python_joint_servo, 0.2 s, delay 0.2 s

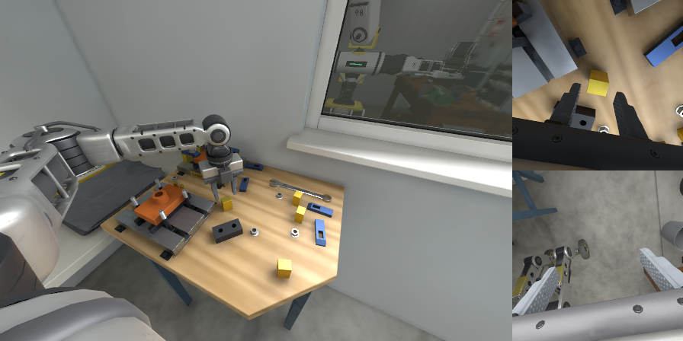R joints 117 101 -94 125 -81 111 -150, 269 -419 205, 0 0 -100, -7 -100 0, 110. L joints 76 62 -80 108 83 -90 96, 419 287 75, -1 0 -100, 78 -62 -1, 46. Torso joints 432. Base. Camera 118 37 458, 71 34 -61, 43 -90 0
right.servo_j([2.040, 1.757, -1.643, 2.175, -1.413, 1.934, -2.616])
right.gripper.move(0.110)
left.servo_j([1.323, 1.085, -1.401, 1.879, 1.450, -1.564, 1.681])
left.gripper.move(0.046)
torso.move(0.432)
base.move(0.000, 0.000, 0.000)

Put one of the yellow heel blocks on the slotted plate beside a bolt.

left.servo_j([1.306, 1.089, -1.403, 1.878, 1.439, -1.541, 1.680])
